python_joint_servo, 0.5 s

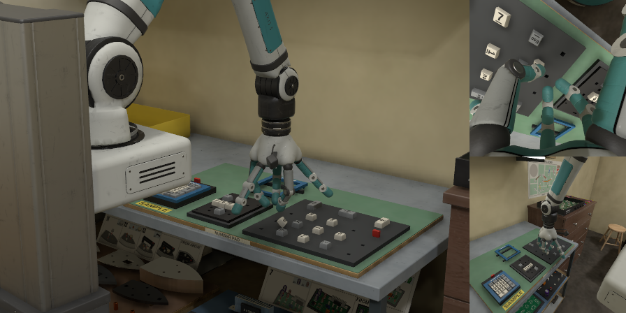R joints -1 35 119 0 25 -71, 505 10 74, 0 0 -100, 29 96 0, 24, tips 0 -20 147, 113 -36 129, 12 16 146, -12 16 147, -111 -36 131. Torso joints 743. Base. Camera -658 -990 640, 69 66 -29, 69 -72 0
arm.servo_j([-0.021, 0.619, 2.082, -0.004, 0.442, -1.247])
arm.gripper.move(0.024)
arm.move_thumb(0.000, -0.020, 0.147)
arm.move_index(0.113, -0.036, 0.129)
arm.move_middle(0.012, 0.016, 0.146)
arm.move_ring(-0.012, 0.016, 0.147)
arm.move_little(-0.111, -0.036, 0.131)
torso.move(0.743)
base.move(0.000, 0.000, 0.000)

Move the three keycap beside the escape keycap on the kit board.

arm.servo_j([0.015, 0.648, 2.058, 0.010, 0.434, -0.492])
arm.move_index(0.113, -0.037, 0.129)
arm.move_ring(-0.012, 0.016, 0.146)
arm.move_little(-0.114, -0.037, 0.128)
